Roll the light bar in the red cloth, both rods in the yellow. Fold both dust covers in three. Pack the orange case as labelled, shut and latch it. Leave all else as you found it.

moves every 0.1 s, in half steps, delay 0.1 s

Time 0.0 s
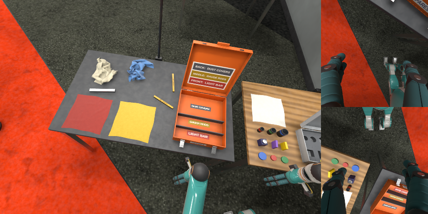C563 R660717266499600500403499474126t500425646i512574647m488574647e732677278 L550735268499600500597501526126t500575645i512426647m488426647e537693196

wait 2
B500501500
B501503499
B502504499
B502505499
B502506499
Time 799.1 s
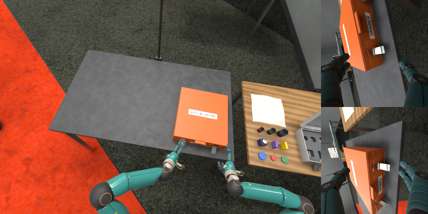C563 R608753300515562577488579439115t500433645i512566647m488565646e671714237 L541755310543561567466580450115t500567646i512435647m488435647e454684250

R472528531513500499500 L549516524509482492500e549546557
R482518520509500499500 L530512515507488496500e527538537
hold
L500498500
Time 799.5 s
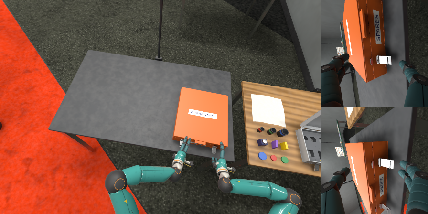C563 R602759307516555582489584446115t500433645i512566647m488565646e666720243 L550759315536555575476584451115t500567646i512435647m488435647e464692261

hold
hold
hold
hold
hold
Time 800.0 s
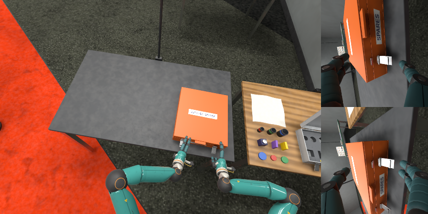C563 R602759307516554583489584447115t500433645i512566647m488565646e666720243 L550758315536554576476584451115t500567646i512435647m488435647e464692261

R499504503 L501504502
R500506504 L501506506
R501508506 L501508509e494514506
R501506506 L501506509501500497500
R500506507502498499500 L501506509
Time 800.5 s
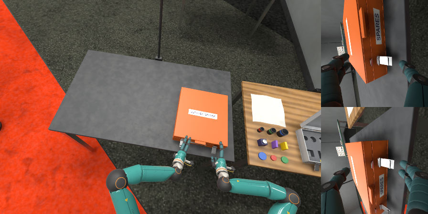C563 R602760308516554582489584447115t500433645i512566647m488565646e666721243 L550760316536554576476584451115t500567646i512435647m488435647e464694262

R499506505 L502504508
R500506504 L501506509e499514505
R501506506 L501508509e497516507
R500506507 L499508510e499514505
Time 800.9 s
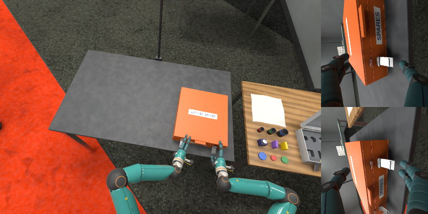C563 R602761309515554583490584447115t500433645i512566647m488565646e665722243 L551761317537554576477584452115t500567646i512435647m488435647e464696263

R500506507502500499500 L502506508502502499500e499516505
R501506506 L502504508e498512504
R501506506 L501504509502500499500e500512504
R501504509502500499500 L501504509e500512504
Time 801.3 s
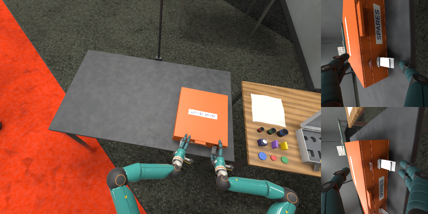C563 R602762310516553583491585448115t500433645i512566647m488565646e665723244 L551762319538553576477585452115t500567646i512435647m488435647e463699264

R501504509 L501504509e498512504
R502504508 L502504508502500499500e500512504
R502504508 L502504508e500512504
R502502508 L502502508e498514504
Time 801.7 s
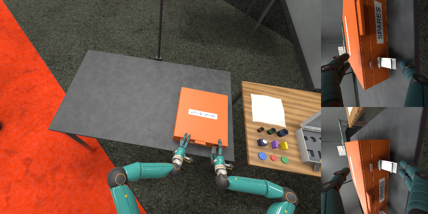C563 R602763312516552584491585449115t500433645i512566647m488565646e665723244 L551763321538552577478585453115t500567646i512435647m488435647e463701265

R501500509 L501502509e495514503
R501500509 L501500509e497510502
R501500509 L501500509e499510503
hold
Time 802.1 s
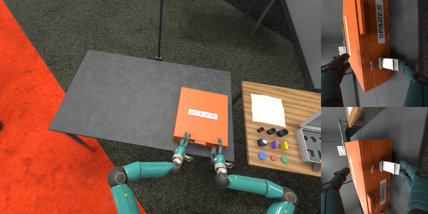C563 R603763314516552584491585449115t500433645i512566647m488565646e665723244 L552763323538552577478586453115t500567646i512435647m488435647e462705265

hold
hold
hold
R501498502503500501500 L501498502
R502494503 L502494503
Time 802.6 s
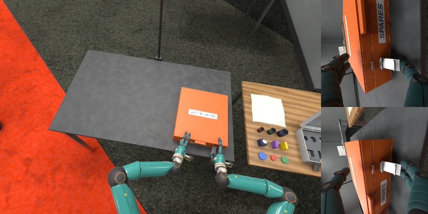C563 R603763315516552584491585449116t500433645i512566647m488566646e665723244 L552763324538552577478586453115t500567646i512435647m488435647e462705265

R500492504 L500492504
R501490506m500499501 L500492504503500501500
R500492504501502502500 L500490504
R499490503 L502488503500500500500t500497501
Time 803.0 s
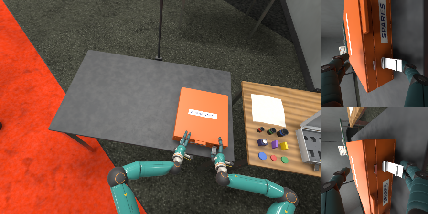C563 R603762315516551584491586450116t500433645i512566646m488566646e665723244 L552762325537551577478586454117t500568645i512435647m488435647e462704265

R498490501500500500500 L502488503498500501500
R501490502497500499500 L501490502
R501490502 L501490502498500501500
R501488502m500499500 L499490503t500498500
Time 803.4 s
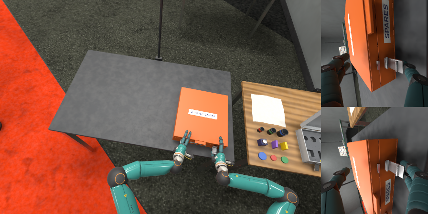C563 R603760316516552584490585449116t500433645i512566647m488566647e665722244 L552759325537552577477585453115t500567646i512435647m488435647e463703265

R501490502498500501500 L501490502
R501490502m500498500 L500492500498500501500
R500492500m500499500 L500492500
R500490500 L500490500
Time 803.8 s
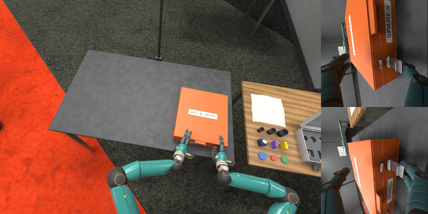C563 R603757316516553583489585448115t500433645i512566647m488565647e665720244 L552757325537553576477585452114t500566645i512435647m488435647e463701264

R500490500497500499500 L500490500498500501500
R500490500 L500490500
R500490500498500501500 L500492500
R501490502 L501490502498500501500t500501501
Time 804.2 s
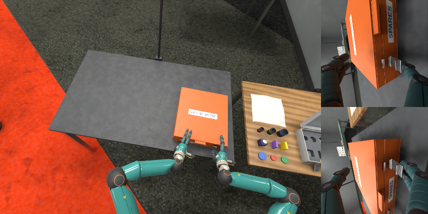C563 R603755316516554583489584447115t500433645i512566647m488565647e665719244 L552755325536554576476584451114t500565645i512435647m488435647e463700264

R501490502498500501500 L502490503
R501492502 L502490503
R499492503 L501492502498500501500
R499490503498500501500 L501490502t500499500
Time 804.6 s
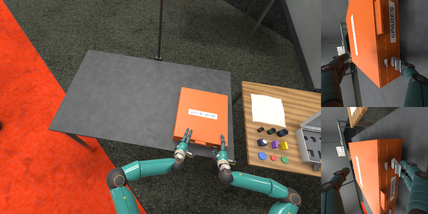C563 R603754316516555582489584447115t500433645i512566647m488565647e665718244 L552753326536555575476584451116t500567646i512435647m488435647e463699263

R499490503m500501500 L500490504t500499499
R500492504497500499500 L500492504498500501500
R501492506 L500494504
R501492506m500499500 L501494506
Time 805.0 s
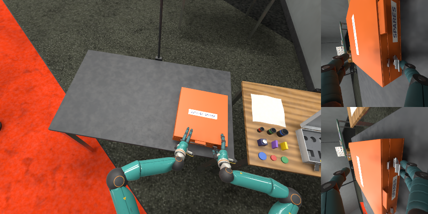C563 R603751317516556581489583445116t500433645i512566647m488566647e664717244 L552751327536556575475583450115t500567645i512435647m488435647e463697263

R501494506498500501500m500499500 L501492506498500501500
R501494506 L501492506
R502494503
R501498502 L501498502
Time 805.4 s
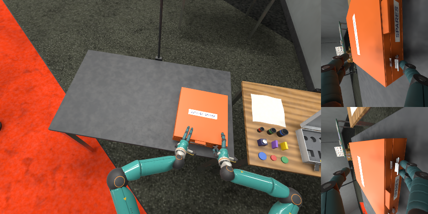C563 R603750319516557581489582445115t500433645i512566647m488566646e664716244 L553750328535557574475582449115t500567645i512435647m488435647e464697263

hold
hold
Lt500499501
hold
Le497508502
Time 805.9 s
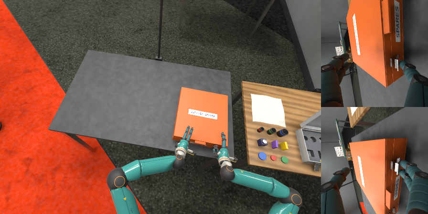C563 R603750319516557581489582445115t500433645i512566647m488566646e664716244 L553750328535557574475582449115t500567645i512435647m488435647e464696263

Le491520505
Le486534508
Le487540510
Le487544510
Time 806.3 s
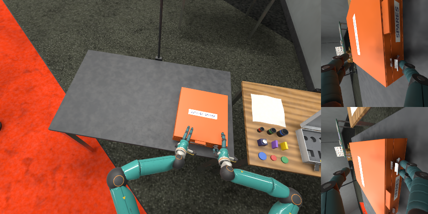C563 R603750319516557581489582445115t500433645i512566647m488566646e664716244 L553750328536557574475582449115t500566646i512435647m488434647e463700264

L498500501499500498500t500500499e491540508
Le490540506
Le495542508
Le494538506
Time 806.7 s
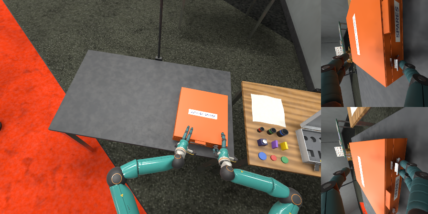C563 R603750319516557581489582445115t500433645i512566647m488566646e664716244 L553750328536557574475582448115t500566645i512435647m488435647e460711266

L501500502
L501498502
L502496503e502490499
L500496504t500500501e503482498
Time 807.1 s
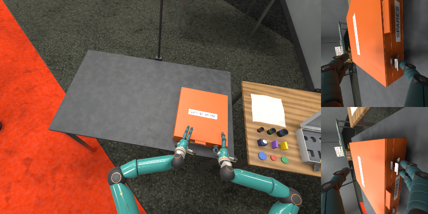C563 R603750319516557581489582445115t500433645i512566647m488566646e664716244 L553750328536557574475582449115t500566645i512435647m488435647e460713266

L500496504e503482498
L500498504e502490499
L500496504e502492499
L501498502498500501500e503484498
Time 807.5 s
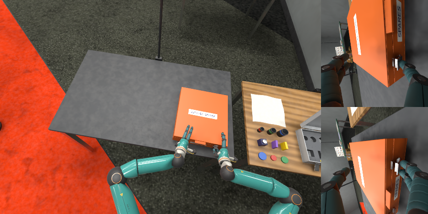C563 R603750319516557581489582445115t500433645i512566647m488566646e664716244 L553749329536557574475582449115t500567646i512435647m488435647e460711266

L501498502e501486497
L500496504e503488498
L500498504e498488497
L500498504e498488497
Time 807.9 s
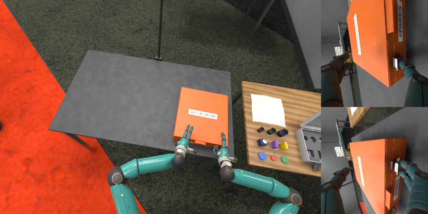C563 R603750319516557581489582445115t500433645i512566647m488566646e664716244 L553748330536558573475582448115t500567646i512435647m488435647e461708266

L500498504
hold
L502498503
L502498503
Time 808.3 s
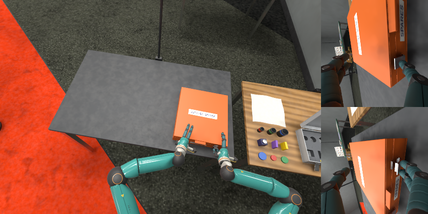C563 R603750319516557581489582445115t500433645i512566647m488566646e664716244 L553748330536558573475582448115t500567646i512435647m488435647e462707266

L502498503
L500498504
L500500504
L500500504
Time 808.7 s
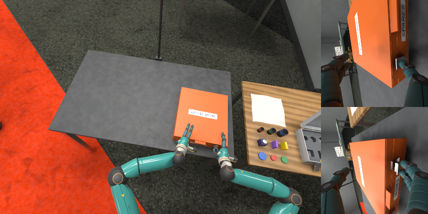C563 R603750319516557581489582445115t500433645i512566647m488566646e664716244 L553748331536558573475582448115t500567646i512435647m488435647e462706266

L500500504t500499500
L501500506
L500500507t500498500
L498498508
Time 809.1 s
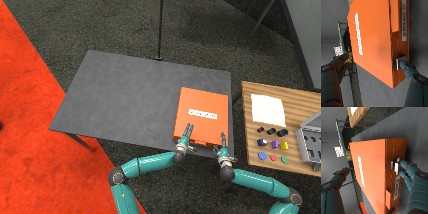C563 R603750319516557581489583445115t500433645i512566647m488566646e664716244 L554748332536558573475581448117t500569645i512435647m488434647e462706266

L496500509502500499500t500496501
L498500508e497512502
Lt500494502
Lt500493502
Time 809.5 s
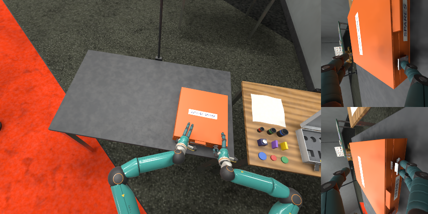C563 R603750318516556581489583445115t500433645i512566647m488566646e664716244 L553747332536558573475581447119t500570644i512435647m488435647e462707266

hold
Lt500492502
Lt500492502
R501498502 Lt500491503
R500498504 Lt500491503
R500498504 Lt500490503
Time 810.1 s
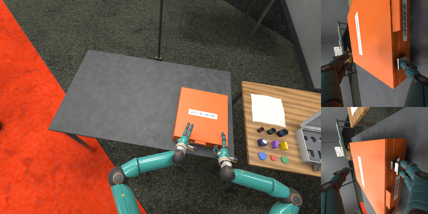C563 R604750319516556581489583445115t500433645i512566647m488566646e664716244 L553747332536559573475581447118t500569645i512435647m488435647e462708266

R500498504498498501500
R500498504 Lt500490502
R500498504 Lt500489502
R500498504
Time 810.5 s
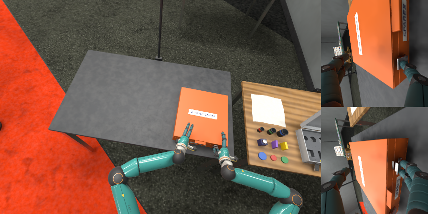C563 R604749319515557581489582444115t500433645i512566647m488566646e664716244 L553748332536559573475581447117t500568645i512435647m488435647e462708266

R500496504499500498500
R500496504 Lt500489503
R500498504
R500500504
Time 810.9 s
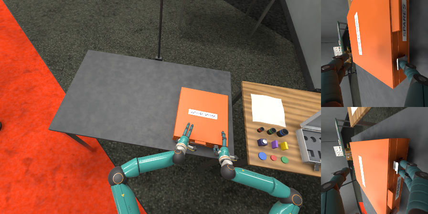C563 R604749320515557580490582444115t500433645i512566647m488566646e664715244 L553748332536559573475581447116t500568645i512435647m488435647e462708266

R500498504 Lt500488503
R501498506
hold
R500500504 Lt500488502
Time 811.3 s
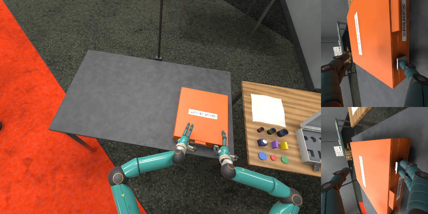C563 R604748321515557580490582444115t500433645i512566647m488566646e664715244 L553748332536559572475581447116t500567645i512435647m488435647e462708266

R500500504
R500498504
R500498504
R501500506
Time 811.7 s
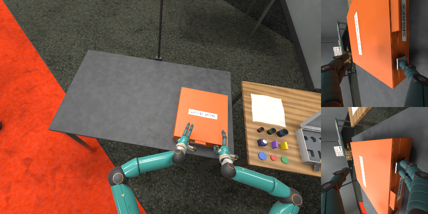C563 R604748321515557581490582444115t500433645i512566647m488566646e664715244 L553748332536559572475581446116t500567645i512435647m488435647e462708266

R501502506 Lt500488503
R501502506
R501500506 Lt500487503
R502500508
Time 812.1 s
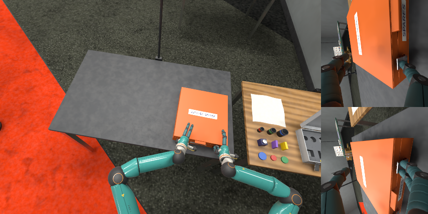C563 R604748322515558580490582443116t500433645i512567646m488566646e663715244 L553748332536559572475581447116t500567645i512435647m488435647e462708266

R501500509
R501502509m500498501
R502502508i500497501m500497501
R502502508i500496501
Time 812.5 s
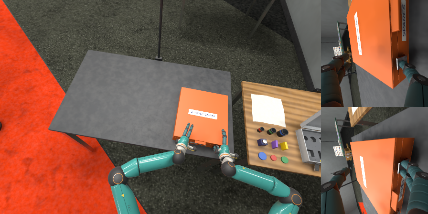C563 R604747323515558580490581443118t500433645i512568646m488568646e663715244 L553748332536559572475581447115t500567646i512435647m488435647e462708266

Ri500495501m500495501 Lt500487502
Rm500495502
Ri500494502m500494502
R501502506t500496500i500498502m500499502 Lt500492503i500495499m500495499
R501500497t500492500i500503502m500503502e504496495 L498496501t500496505i500491500m500491500
R499500487i500504502m500504502e504492495 L498496489t500497505e497488495
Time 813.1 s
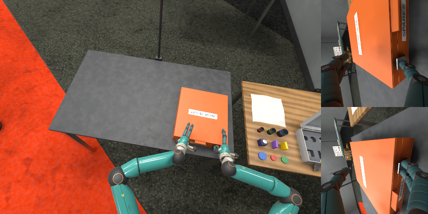C563 R604747323515558580490581443121t500431645i512569646m488569646e663715244 L553748332536559573475581447118t500567646i512432647m488432647e462708266

R498500478i500504501m500504501 L496496481t500499503i500496500m500496500e495480491
R497496472i500502500m500502500 L493496474t500501500
R496492467i500501499m500501499 L489492470t500506498
R499490463 L487490466t500508497
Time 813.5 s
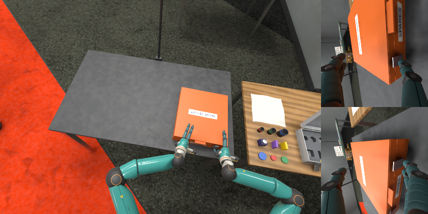C563 R604747318515557580490582444126t500425645i512573647m488573648e664713243 L552747327536558573475582448124t500567649i512426647m488426647e461705265

R501488462 L485490464t500507497
R502488461 L484488463
R501488460 L482486462
R503488458 L483488464t500501499
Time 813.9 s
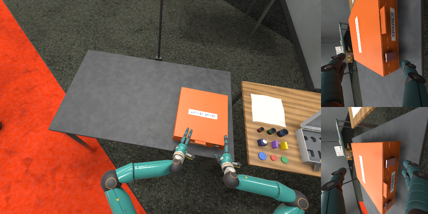C563 R604744309515557581489582444126t500425645i512574647m488574647e666712241 L549744320536557574475582448126t500574646i512426647m488426647e456703262

R503486458 L483488464e477498486
R501488460 L484486463e477498486
R501488460 L484486463e479496485
R501488460 L484486463
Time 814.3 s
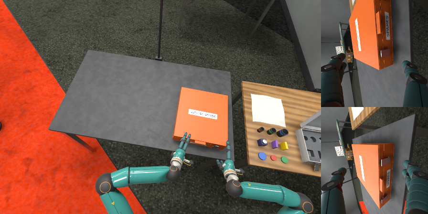C563 R604741299515557580489582444126t500425645i512574647m488574647e669709237 L545741311536557574475582448126t500575645i512426647m488426647e450701257

R501486460 L483488464
R503488463 L484488465
R503494477 L491494477
R500498493
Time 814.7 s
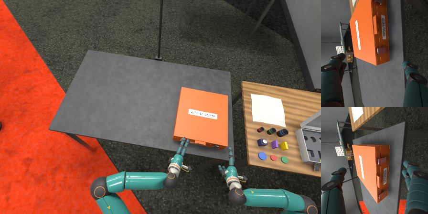C563 R605739292515557580489582444126t500425645i512574647m488574647e670707236 L542739304536557574475582448126t500575645i512426647m488426647e447700255

hold
hold
hold
hold
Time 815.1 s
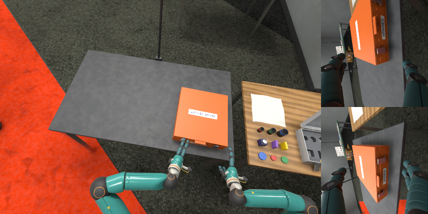C563 R605739292515558580489582443126t500425645i512574647m488574647e670707235 L542739304536558573475582448126t500575645i512426647m488426647e447700254

hold
hold
hold
hold
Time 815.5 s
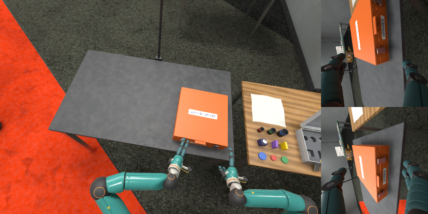C563 R605739292515558580489582443126t500425645i512574647m488574647e670707235 L542739304536558573475582448126t500575645i512426647m488426647e447700254

hold
hold
hold
hold
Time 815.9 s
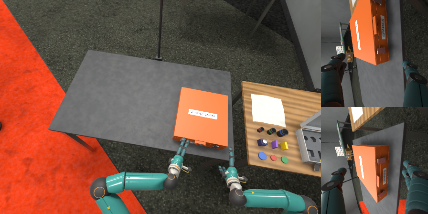C563 R605739292515558580489582443126t500425645i512574647m488574647e670707235 L542739304536558573475582448126t500575645i512426647m488426647e447700254

done
